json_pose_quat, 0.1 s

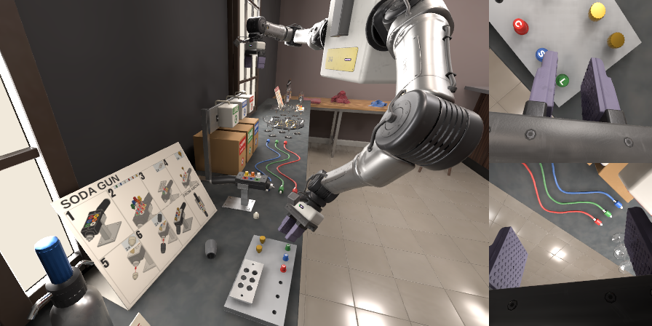R 326 -402 510, 4 3 -100, 47 -88 -1, 94. L 326 328 83, 62 22 -75, 33 -94 1, 26. Base. Camera 517 824 549, -11 -90 -42, -99 11 1
{"right": {"position": [0.326, -0.402, 0.510], "rotation": [0.011, -0.970, -0.242, -0.024], "gripper": 0.094}, "left": {"position": [0.326, 0.328, 0.083], "rotation": [0.057, -0.922, -0.160, -0.347], "gripper": 0.026}, "base": [0.000, 0.000, 0.000]}

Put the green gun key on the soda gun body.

{"left": {"position": [0.325, 0.330, 0.073], "rotation": [0.057, -0.923, -0.160, -0.346]}}
